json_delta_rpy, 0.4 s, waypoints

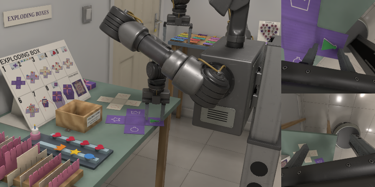R 394 -362 272, 0 0 -100, -95 -32 0, 110. L 328 43 25, 0 0 -100, -91 -42 0, 52. Base. Camera -158 1318 653, 37 -86 -36, -91 -42 5

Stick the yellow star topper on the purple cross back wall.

{"right": {"position": {"x": -0.2, "y": 0.4, "z": 0.2}}, "left": {"position": {"x": 49.5, "y": 151.7, "z": 26.4}, "rotation": {"roll": 0.3, "pitch": -0.1, "yaw": 24.7}}, "base": {"forward": -0.1, "left": 0.0, "turn_left": 0.0}}
